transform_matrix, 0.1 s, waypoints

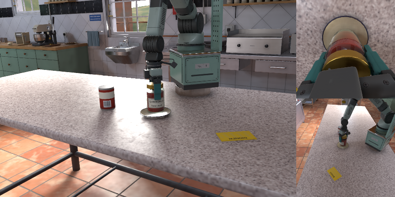R 282 295 1003, 0 0 -100, 0 -100 0, 82. Camera 547 1525 1353, -18 -94 -28, -98 20 -4
matrix: 1.000 0.000 0.001 0.282 0.000 -1.000 -0.001 0.295 0.001 0.001 -1.000 1.003; gripper: 0.082

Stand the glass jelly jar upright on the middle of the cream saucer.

matrix: 1.000 0.000 0.001 0.282 0.000 -1.000 0.000 0.295 0.001 0.000 -1.000 0.998; gripper: 0.072
